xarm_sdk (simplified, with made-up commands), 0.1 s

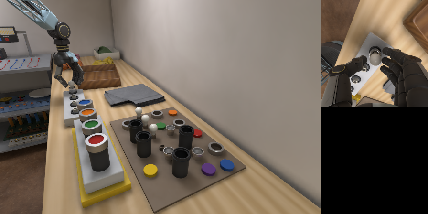R 805 68 914, 0 0 -100, 88 -47 0, 41, tips 0 -33 176, 30 30 178, 0 31 178, -30 30 178. Camera -123 -554 1279, 88 9 -46, 11 -99 2
arm.set_servo_cartesian([805.2, 67.9, 914.3, 179.7, 0.1, 62.1])
arm.set_gripper_position(228)
arm.move_thumb(0.0, -33.0, 175.8)
arm.move_index(30.3, 29.9, 177.9)
arm.move_middle(0.0, 31.1, 178.0)
arm.move_ring(-30.3, 29.9, 177.9)

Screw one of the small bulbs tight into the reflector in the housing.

arm.set_servo_cartesian([805.4, 68.8, 915.0, 179.5, -0.1, 71.2])
arm.set_gripper_position(223)
arm.move_thumb(0.0, -32.6, 175.7)
arm.move_index(30.3, 30.3, 178.0)
arm.move_middle(0.0, 31.1, 178.1)
arm.move_ring(-30.3, 30.2, 178.0)
